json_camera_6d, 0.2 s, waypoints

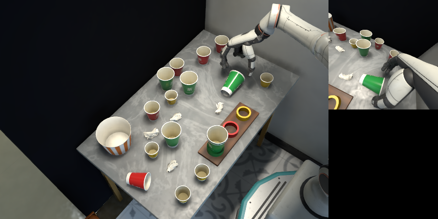R 320 -178 1373, 4 80 60, -74 -38 56, 99, tips 21 7 176, 34 127 178, 9 127 178, -14 58 94, -30 56 85. Base. Camera 1152, -7 -56 -82
{"arm": {"position": [0.320, -0.178, 1.373], "rotation": [-0.671, 0.463, -0.579, -0.740, -0.378, 0.556], "gripper": 0.099, "thumb": [0.021, 0.007, 0.176], "index": [0.034, 0.127, 0.178], "middle": [0.009, 0.127, 0.178], "ring": [-0.014, 0.058, 0.094], "little": [-0.030, 0.056, 0.085]}, "base": [0.000, 0.000, 0.000]}

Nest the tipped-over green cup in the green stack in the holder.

{"arm": {"position": [0.322, -0.162, 1.398], "rotation": [-0.665, 0.467, -0.583, -0.745, -0.371, 0.553], "gripper": 0.094, "thumb": [0.021, 0.012, 0.176], "index": [0.034, 0.122, 0.178], "middle": [0.009, 0.124, 0.178], "ring": [-0.014, 0.058, 0.094], "little": [-0.030, 0.056, 0.084]}, "base": [0.000, 0.000, 0.000]}
